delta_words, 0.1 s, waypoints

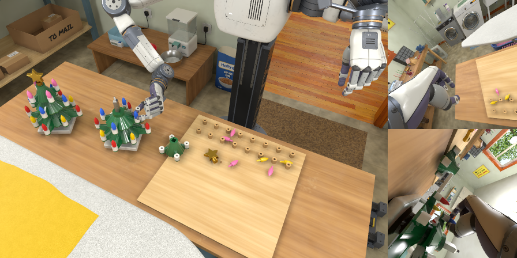R -197 715 707, -74 0 -67, 67 1 -74, 3, tips 16 34 124, 16 59 125, 7 45 63, -10 43 56, -22 42 51. L 377 459 556, 0 100 0, 8 0 100, 11, tips 15 -29 124, 15 -66 125, 6 -44 74, -10 -40 66, -21 -39 60. Base. Camera 843, 0 74 67, 100 0 0

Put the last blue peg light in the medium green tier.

R right 0 close 3t501509497i501491497m500500500r500500501l500500500 L right 0 open 1t500500500i499499500m500500499r500500498l499500499 B500500500
